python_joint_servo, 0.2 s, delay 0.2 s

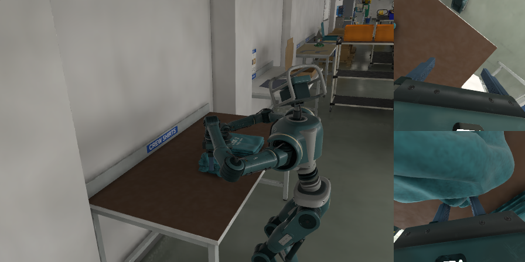R joints 76 42 -88 84 -99 81 -15, 516 -236 840, 0 1 -100, 84 -54 -1, 43. L joints 102 67 -76 117 -74 109 -107, 368 293 1083, 0 0 -100, -34 94 0, 110. Torso joints 379. Base. Camera -243 1630 1829, 43 -83 -37, -90 -44 -5
right.servo_j([1.330, 0.740, -1.544, 1.472, -1.730, 1.417, -0.263])
right.gripper.move(0.043)
left.servo_j([1.777, 1.172, -1.335, 2.049, -1.298, 1.908, -1.866])
left.gripper.move(0.110)
torso.move(0.379)
base.move(0.000, 0.000, 0.000)

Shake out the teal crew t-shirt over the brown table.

right.gripper.move(0.031)
